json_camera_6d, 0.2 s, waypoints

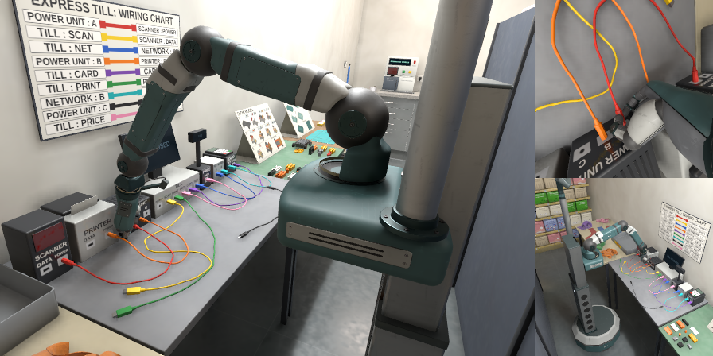R -410 145 989, -25 40 88, -21 87 -45, 0, tips 25 36 107, 19 55 109, 6 45 63. Base. Camera 1343, 5 -93 -36
{"arm": {"position": [-0.410, 0.145, 0.989], "rotation": [0.947, 0.294, 0.133, -0.207, 0.870, -0.446], "gripper": 0.000, "thumb": [0.025, 0.036, 0.107], "index": [0.019, 0.055, 0.109], "middle": [0.006, 0.045, 0.063]}, "base": [0.000, 0.000, 0.000]}

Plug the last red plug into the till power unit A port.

{"arm": {"position": [-0.417, 0.141, 0.990], "rotation": [0.944, 0.301, 0.136, -0.214, 0.871, -0.443], "gripper": 0.000, "thumb": [0.022, 0.062, 0.085], "index": [0.026, 0.027, 0.083], "middle": [0.006, 0.045, 0.063]}, "base": [0.000, 0.000, 0.000]}
